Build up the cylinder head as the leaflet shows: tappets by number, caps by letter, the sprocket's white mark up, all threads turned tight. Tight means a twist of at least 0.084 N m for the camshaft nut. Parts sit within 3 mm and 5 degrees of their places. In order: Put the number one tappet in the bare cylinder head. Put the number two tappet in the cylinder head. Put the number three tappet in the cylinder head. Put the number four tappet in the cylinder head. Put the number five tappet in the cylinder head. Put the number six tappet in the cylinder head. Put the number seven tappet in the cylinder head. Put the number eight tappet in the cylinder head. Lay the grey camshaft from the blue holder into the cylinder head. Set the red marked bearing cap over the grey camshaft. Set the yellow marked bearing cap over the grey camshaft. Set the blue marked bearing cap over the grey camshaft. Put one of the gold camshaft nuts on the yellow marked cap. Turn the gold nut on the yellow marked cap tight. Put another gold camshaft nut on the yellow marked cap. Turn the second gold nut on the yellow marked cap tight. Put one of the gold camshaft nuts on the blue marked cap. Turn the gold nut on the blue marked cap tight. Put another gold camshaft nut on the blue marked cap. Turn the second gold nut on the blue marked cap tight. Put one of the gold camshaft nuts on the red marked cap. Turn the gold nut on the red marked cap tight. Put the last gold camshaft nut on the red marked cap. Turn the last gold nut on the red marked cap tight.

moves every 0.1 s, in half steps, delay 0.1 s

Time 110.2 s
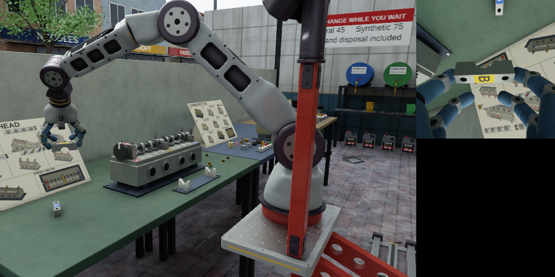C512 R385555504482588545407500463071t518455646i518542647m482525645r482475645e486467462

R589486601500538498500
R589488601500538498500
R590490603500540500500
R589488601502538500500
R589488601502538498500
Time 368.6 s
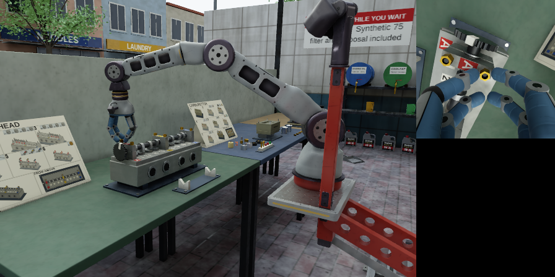C512 R418562543500600507400500495017t518483646i518517647m482510644r482490644e511485524

R483500492500380500500m500505502r500495502
R487500489500380500500m500505501r500496501
R489500487500378500500m500503501
R493500487498378500500
R496500484498380500500r500499501
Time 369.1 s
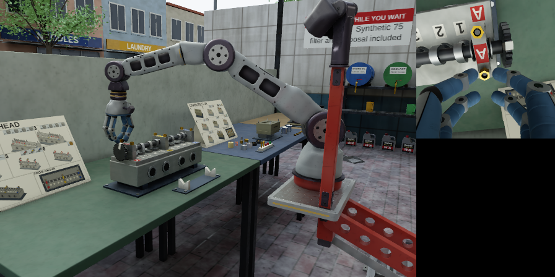C512 R414562541494600504454500411018t518483647i518517647m482516646r482484646e511485524

R498498484500388500500t500502500i500498500m500499500r500501500
R499500488500426500500t500505500i500495500m500495500r500504500
R500500496500468500500i500495500r500505500
Rt500505500i500495500m500495500
R500500500t500501500i500498500m500499500r500501500
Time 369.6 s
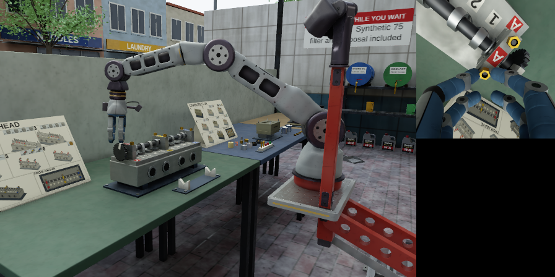C512 R414562538493600499516500401012t518486647i518514647m482513647r482487646e511485524

Rt500504498i500493497m500495498r500504498
Rt500507496i500489495m500491496r500508496
hold
R500500502500508500500t500508497i500489496r500506498
R501500506500546500500
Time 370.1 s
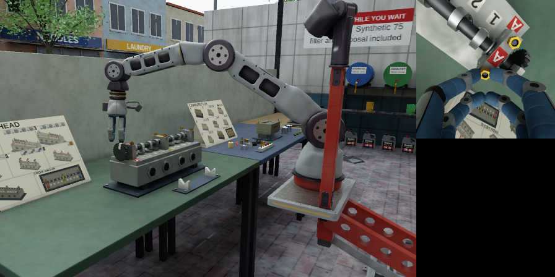C512 R414562538493600499515500401009t518487646i518512646m482506644r482493644e511485524

R501500512500588500500
R504500516500614500500
R508500515500620500500
R509500513502622500500
R513500511502620500500
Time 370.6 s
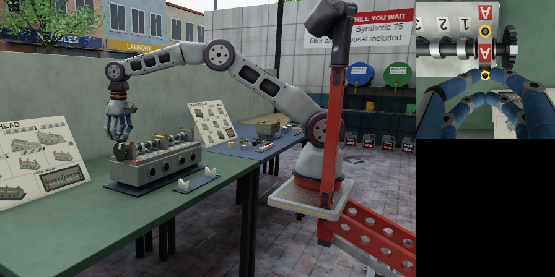C512 R415562542495600505432500427009t518488646i518512647m482506644r482493644e511485524

R515500508500620500500
R517500506500620500500
R516500502500622500500
R516500498500622500500
R515500494500620500500
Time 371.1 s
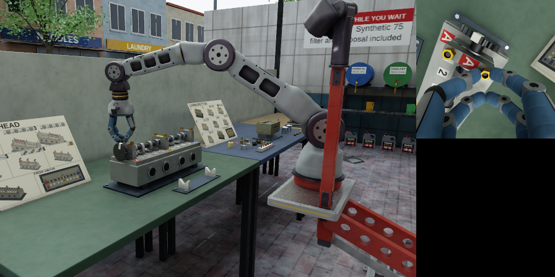C512 R419562543501600507402500522009t518488647i518512647m482506644r482493644e511485524

R515500490500620500500
R513500489500620500500
R511500487500622500500
R506500485500622500500
R504500483500614500500
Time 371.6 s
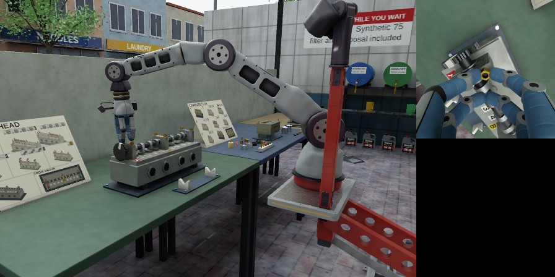C512 R422562540506600502470500595009t518488647i518512647m482506644r482493644e511484524

R501500488500574500500
hold
R500500500500506500500
R500500500
hold
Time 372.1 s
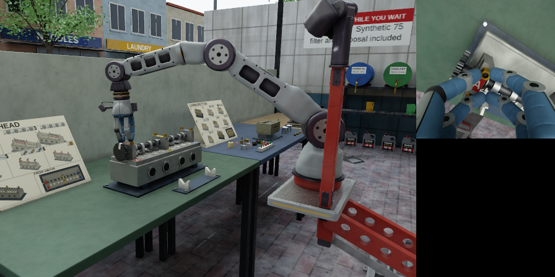C512 R423562539507600500503500600009t518488646i518513647m482506644r482493644e511484524

hold
R497500506500452500500t500503499i500494498m500498499r500502499
R495500513500404500500t500499500i500499500m500499500r500501500
R494500517500376500500i500501500m500501500r500499500
R492500515500374500500i500501500
R487500513500374500500t500499500i500501500m500501500r500498500
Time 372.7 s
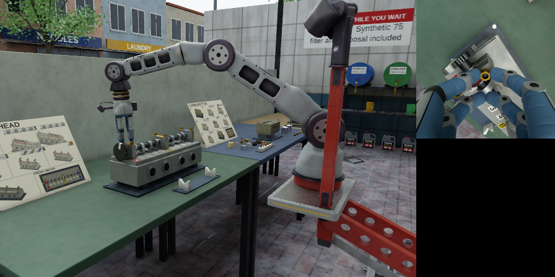C512 R422562541505600504443500582012t518486647i518514647m482507644r482492644e511485524

R485500510500374500500m500502500
R485500506500374500500t500497499i500503499m500504500r500496500
R482500504500376500500t500497499
R482500500500376500500t500498500m500505501r500496501
R483502496500374500500m500505501r500495501
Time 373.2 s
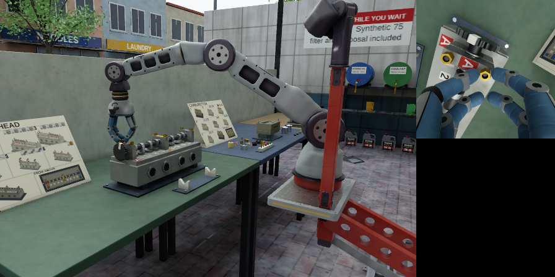C512 R418562543499600507401500489018t518483646i518517646m482511644r482489644e511485524

R485500490500374500500m500505502r500495502
R487500487500374500500m500504501
R489500487500376500500m500503501
R494500485498376500500
R498500482498374500500r500499500
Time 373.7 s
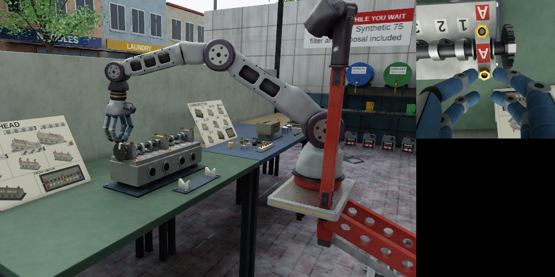C512 R414562540493600503463500407019t518483647i518517646m482516646r482484646e511485524

R500500484500382500500t500502500i500499500m500500501r500501500
R501500490500422500500t500505500i500496500m500496500r500504500
Rm500496500
R500500500500494500500t501505500i500496500m500495500r500504500
Rt501500500i500496500m500496500r500504500
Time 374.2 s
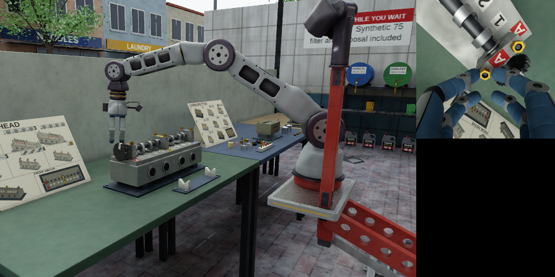C512 R414562538493600498528500404012t518487647i518514646m482514646r482486646e511485524

Rt500502499i500498499m500498499r500502499
Rt500505497i500493497m500494497r500506497
Rt500508496i500491496m500492496r500508496
R500500500500508500500t500507497
R499500506500548500500t500507498
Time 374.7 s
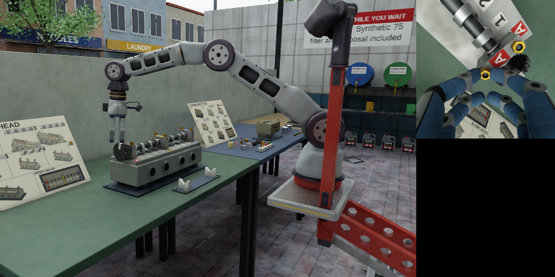C512 R414562538493600498528500404009t518488646i518513646m482507644r482493644e511485524

R499498512500592500500m500497499r500503499
R502498516500620500500
R506500517500624500500
R510500515500626500500
R511500513502626500500
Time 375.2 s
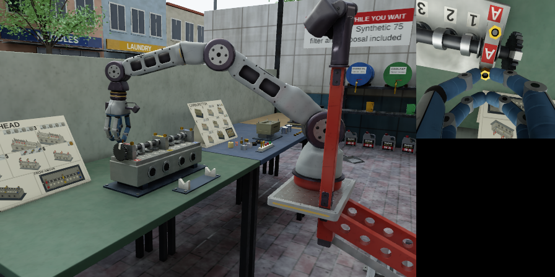C512 R414562541494600503448500415009t518488647i518513646m482507644r482493644e511484524

R513500509500626498500
R515500506500626500500
R516500502500626500500
R518500498502626500500
R516500496500624500500
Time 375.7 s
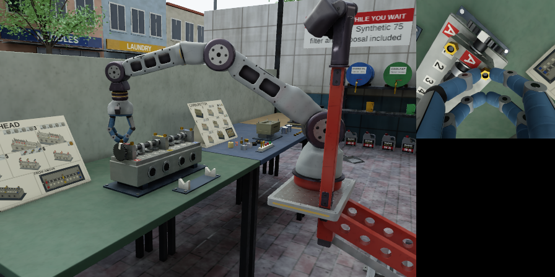C512 R418562543500600507400500506009t518488647i518513646m482507644r482493644e511485524

R515500492500624500500
R513500489500626500500
R510500485500626500500
R506500483500626500500
R504500483500618500500
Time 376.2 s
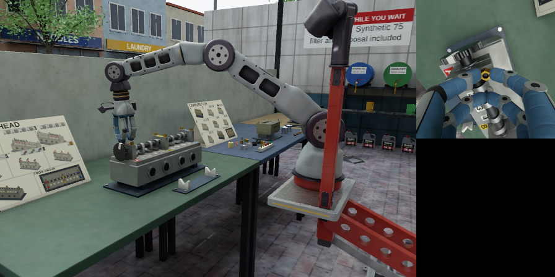C512 R422562541506600503458500591009t518488647i518513646m482507644r482493644e511485524

R501500490500578500500
hold
R500500500500506500500
hold
hold
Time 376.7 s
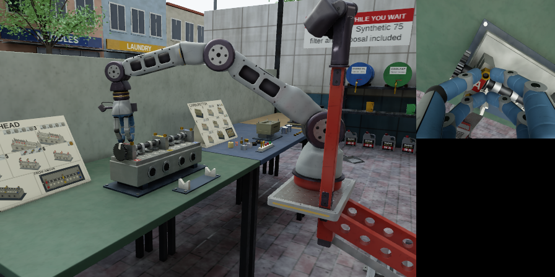C512 R423562539507600500502500600009t518488647i518513646m482507644r482493644e511485524

R499500506500454500500t500503499i500496499m500499500r500502500
R497500512500408500500t499500500i500499500m500499500r500501500
R494500517500380500500t500499500i500501500m500501500r500499500
R492500515500380500500
R489500513500380500500t500499500i500501500m500501500r500498500
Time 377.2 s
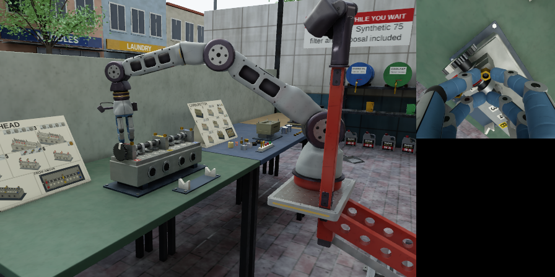C512 R422562541506600504445500583012t518487647i518515646m482508644r482493644e511485524

R487500509500380500500i500501500m500502500
R485500508500378500500t500497499i500503499m500504500r500496500
R482500504500378500500
R482500500498378500500t500497500i500502500m500504501r500495501
R483500496498380500500i500500501m500505502r500495502
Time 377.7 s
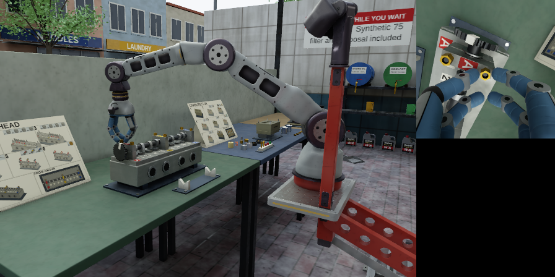C512 R418562543500600507400500494018t518483646i518517646m482511644r482489644e511485524

R485500494500380500500i500500501m500505502r500495502
R487500489500380500500
R489500487500378500500r500497501
R491500487500380500500m500502501
R496500484500380500500m500501500
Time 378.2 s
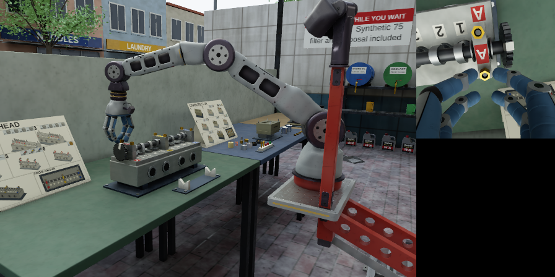C512 R414562541494600503454500411019t518482647i518518647m482516646r482483646e511485524

R498500484498386500500t500503500i500498500m500499500r500502500
R501500488498424500500t500506500i500495500m500495500r500505500
R500500496
Rt500505500i500495500m500495500r500505500
R500500500500500500500t500503499i500498499m500498499r500502499
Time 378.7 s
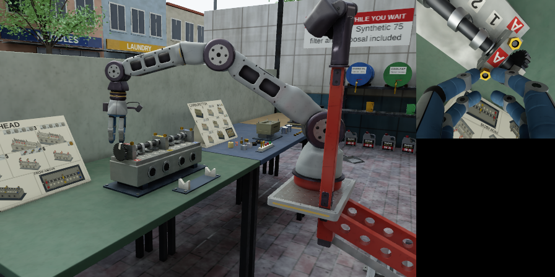C512 R414562538493600499517500401011t518487647i518514647m482513647r482487647e511485524

Rt500506497i500493497m500494497r500506497
R500500500500508500500t500508496i500490495m500492496r500508496
R501500506500546500500
R501500512500590500500i500490496m500495498r500505498
R504500516502614500500i500491497r500504499
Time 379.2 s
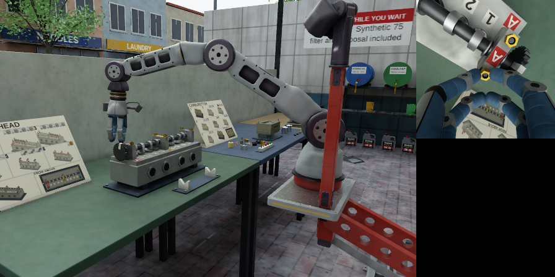C512 R414562539493600501487500401009t518488647i518512646m482507644r482493644e511484524

R506500515502620500500
R509498513500622500500
R511500511500622500500
R515500508500620500500
R515500506500620500500
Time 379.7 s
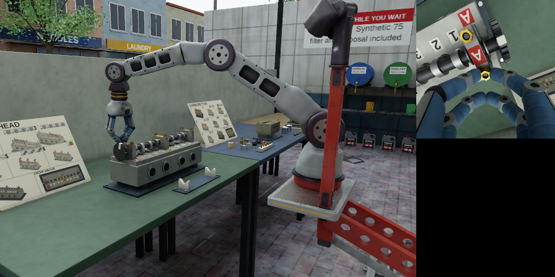C512 R417562543497600506408500460009t518488647i518512646m482507644r482494644e511485524

R516498502500622500500
R516500498500622500500
R515500494502622500500
R515500492500620500500
R513500489500620500500
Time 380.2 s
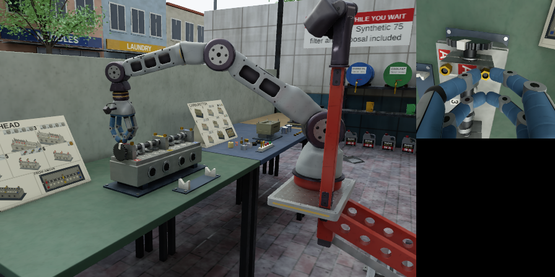C512 R421562542504600506419500559009t518488647i518512646m482507644r482494644e511485524

R511500487500622500500
R506500485500622500500
R504500485500614500500
R503500490500574500500
R502500496500532500500
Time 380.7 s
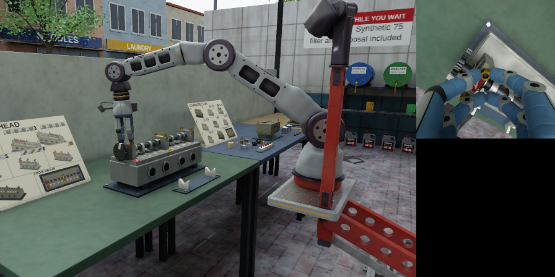C512 R423562539507600500500500600009t518488646i518513646m482507644r482494644e511484524

hold
R500500500
hold
R498500504500474500500t500504498i500495498m500498499r500502499
R499500510500428500500t500499500i500499500m500499500r500501500
R496500515500392500500i500501500m500501500r500499500
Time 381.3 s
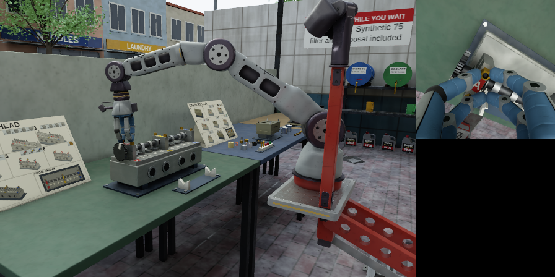C512 R422562539507600501491500600009t518487647i518513646m482507644r482494644e511484524

R494500515500378500500m500501500
R487500513500376500500t500499500i500501500m500501500r500498500
R487500511500376500500i500501500m500502500
R485500508500376500500t500496500i500503500m500504500r500496500
R485500506500376500500i500502500r500497500
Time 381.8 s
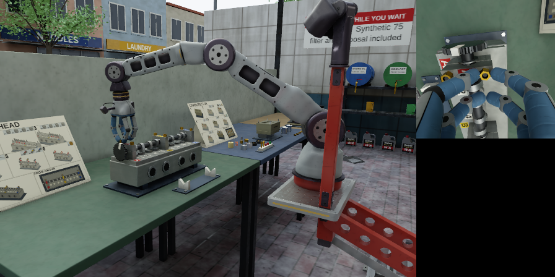C512 R420562543503600506409500542014t518485647i518515647m482509644r482492644e511484524

R482500502500376500500m500504501r500495501
R482500498500378500500t500499500m500504502r500495502
R483500494500378500500t500501500m500504502r500495502
R487500489500376500500i500501500m500504501r500496501
R489500487500376500500m500503501
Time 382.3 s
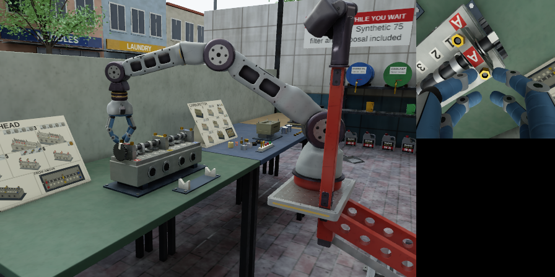C512 R416562542496600506419500442018t518482647i518517647m482515646r482485646e511484524

R490500485500376500500
R494500485500376500500
R498500482500376500500m500501500r500499500
R500500486500402500500t500504500i500496500m500497500r500503500
R499500492500446500500t500505500i500494500m500495500r500504500
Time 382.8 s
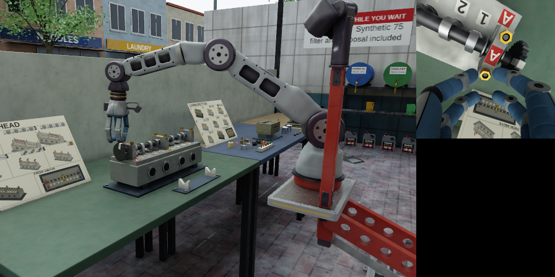C512 R414562538493600500511500401019t518483647i518518647m482517647r482483646e511484524

Rt500506500
Rt500501500i500499499m500495500r500504500
Rt500503499i500495498m500498499r500501500
Rt500506497i500489496m500494497r500505498
Rt500508496i500486495m500492496r500508496
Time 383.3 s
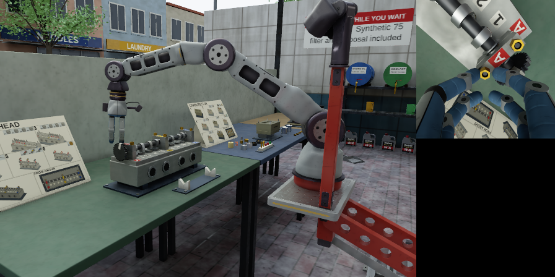C512 R414562538493600499525500403015t518487647i518517648m482511646r482488646e511484524

Ri500486495
Ri500486495
Rr500503499
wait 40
R501500506500526498500
R501500512500570498500
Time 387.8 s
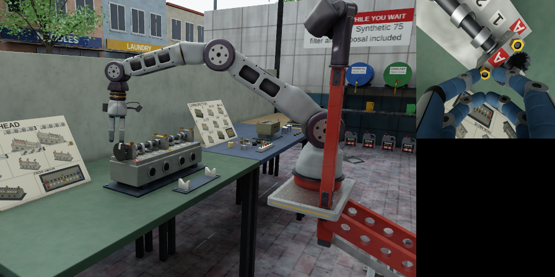C512 R414562538493600498524500403013t518487646i518516648m482506644r482493644e511485524

R502500516500606500500
R506498515502622500500
R510498515502624500500i500491496
R511500513502624500500t501507497
R513498511500624500500
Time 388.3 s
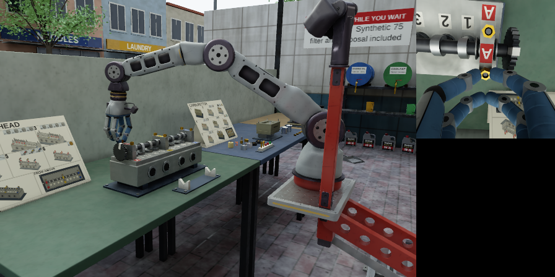C512 R415562542494600505437500423009t518488646i518513647m482506644r482493644e511484524

R515500508500624500500
R517500504500624500500t500506498i500493497m500499500r500501500
R518500500500624500500t500507498i500492497m500498499r500502499
R518500496500624500500m500497499r500503499
R515500492500624500500
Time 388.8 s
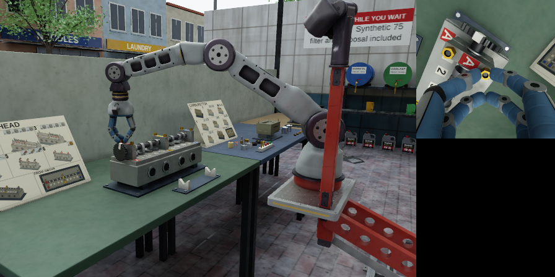C512 R419562543501600507402500518009t518488646i518513646m482506644r482493644e511484524

R513500489500624500500i500491497
R511500487500624500500
R508500485500624500500
R506500483500624500500
R502500486500598500500
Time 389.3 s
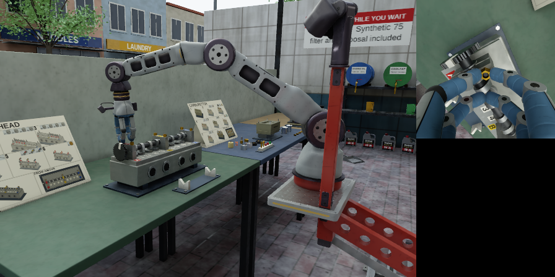C512 R422562540506600502468500595009t518488647i518513646m482506644r482493644e511484524

R501500492500554498500
hold
Rt500505497i500494498m500501500r500499500
Rt500504498i500497499m500502501r500498501
R498502502500492500500t500503499
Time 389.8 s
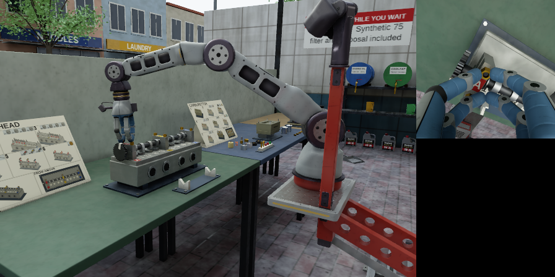C512 R423562539507600500502500600009t518488646i518513647m482507644r482492644e511485524

R499500508500454500500t500501500i500499500m500499500r500501500
R498500514500410500500t500500501i500499500
R494500517500384500500t500499500i500501500m500500499r500500499
R492500515500378500500
R487500511500378500500i500501500m500502500r500498500
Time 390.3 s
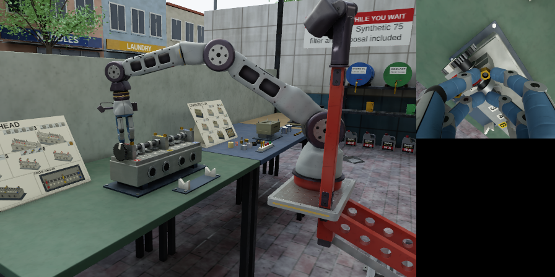C512 R422562541506600504445500583012t518486647i518514647m482507644r482492644e511485524

R487500509500386500500t500502500i500499500m500504503r500497503
R490500505500424500500t500503499i500497499m500504502r500497502
Rt500506497i500492497m500498499r500503499
Rt500508497i500489496m500493497r500508497
R500500500500508500500r500507497
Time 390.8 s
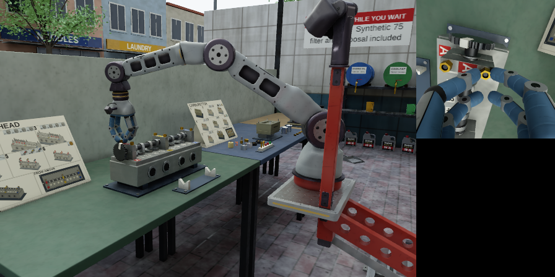C512 R420562543502600507405500533010t518487646i518513646m482509645r482490645e511485524

R506500497500546500500
R511500493500590500500m500496499
R513500491500616500500
R511500487500622500500
R506500485500622500500
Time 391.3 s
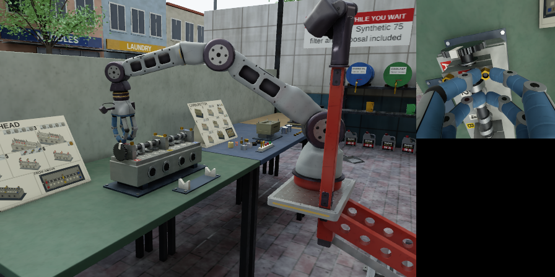C512 R422562541506600504441500581009t518488647i518512646m482506644r482493644e511485524

R504500485500614500500
R503500490500576500500
R502500496
hold
R500500500500500500500
